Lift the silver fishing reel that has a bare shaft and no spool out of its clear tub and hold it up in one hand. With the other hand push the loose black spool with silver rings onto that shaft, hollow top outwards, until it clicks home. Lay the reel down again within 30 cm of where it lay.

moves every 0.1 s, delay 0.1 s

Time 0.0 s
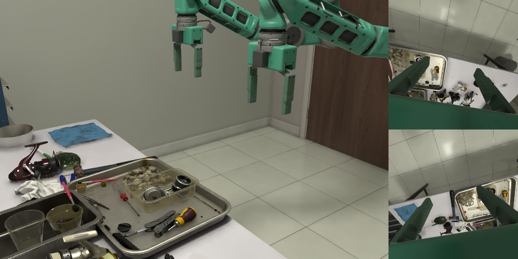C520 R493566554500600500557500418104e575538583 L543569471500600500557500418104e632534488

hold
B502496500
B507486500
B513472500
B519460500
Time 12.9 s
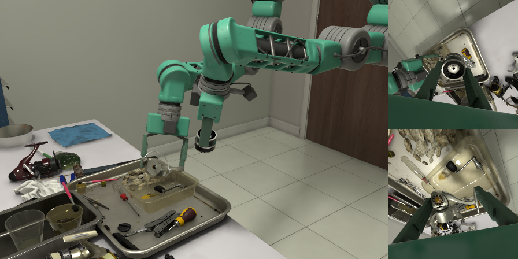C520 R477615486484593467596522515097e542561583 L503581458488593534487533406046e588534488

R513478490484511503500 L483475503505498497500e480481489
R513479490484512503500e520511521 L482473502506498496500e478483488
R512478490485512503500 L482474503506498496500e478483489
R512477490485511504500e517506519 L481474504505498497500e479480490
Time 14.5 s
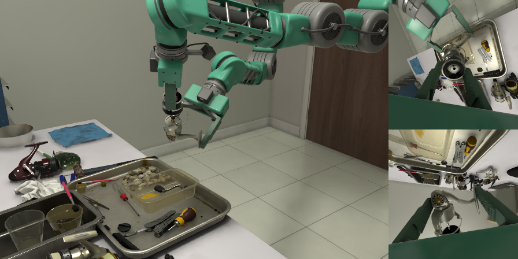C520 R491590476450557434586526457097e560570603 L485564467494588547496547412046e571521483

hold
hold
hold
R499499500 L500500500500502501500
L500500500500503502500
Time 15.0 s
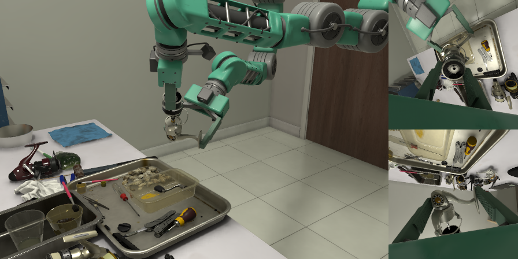C520 R491590476450557435586526456097e560570603 L485564467494588547496547412046e570521483

L500500501500505503500
L500501501500508504500
L500502502500511506500
L500502502500513508500
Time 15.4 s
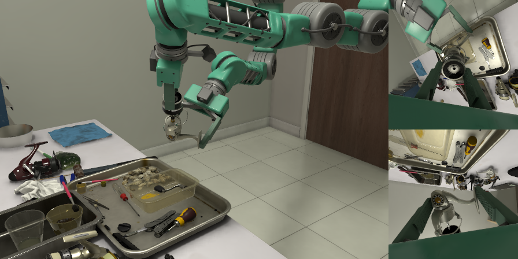C520 R491590476450557435586526456097e560570602 L485564467494588548485546413046e571521483

L500504503500515508500
L500507504500515508500
L500507504499513507500
L500507504499511506500
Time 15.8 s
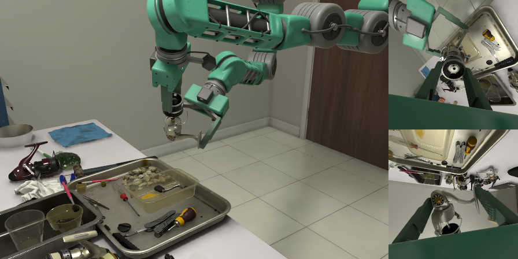C520 R491590476450557435586526456097e560570602 L485567469494587549462543418046e571522484

L500504503500509505500
L500503502500506503500
hold
L500501500500501500500
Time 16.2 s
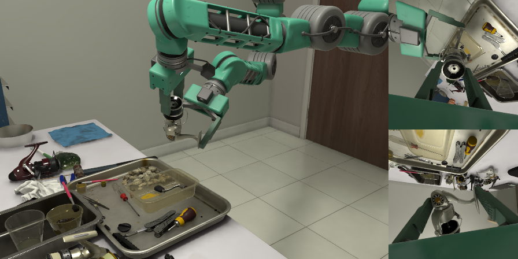C520 R491590476450557435586526456097e560570602 L485568470494587549450540423046e571523484

hold
hold
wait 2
L499500501
L498501501
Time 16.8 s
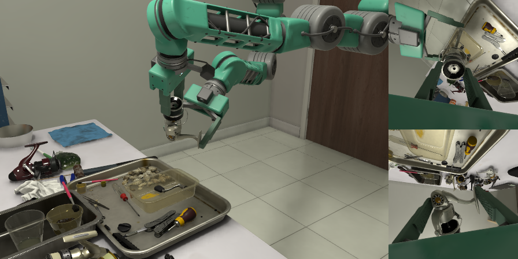C520 R491590476450557435586526456097e560570602 L485569470495587549450540423046e571523484

L498503501
L499503502
L500504502
L500505503
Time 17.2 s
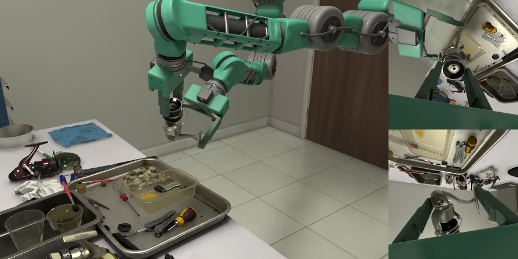C520 R491590476450557435586526456097e560570602 L485570471495587549450540423046e571524484

L499506503498501500500
L499506504496501499500
L499506505496500499500
L500506504
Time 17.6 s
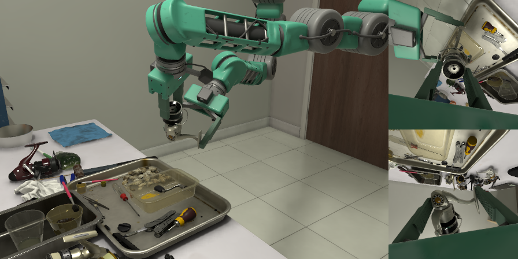C520 R491590476450557435586526456097e560570602 L484572472496589546450538422046e571525486

L500505502500500500500
hold
hold
L500499500
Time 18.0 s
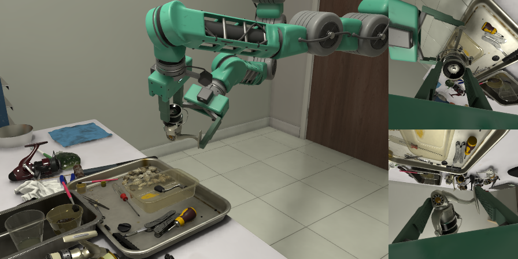C520 R491590476450557435586526456097e560570602 L484574473496589545450537422046e571526487

hold
L500500500
R500499500 L500501500502500501500
R500498499 L500503501504500501500
R500495498499499502500 L500505502
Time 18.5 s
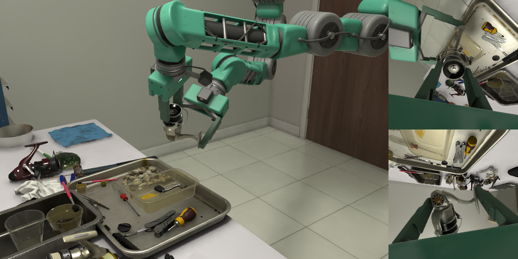C520 R491590476450557435586526456097e560570602 L484574473495588547450538423046e571527486

R500493496e500504499 L499506503e500501500
R500489495498498503500 L500509504501500500500
R500485494 L500511506
R500482493497497505500 L500511507
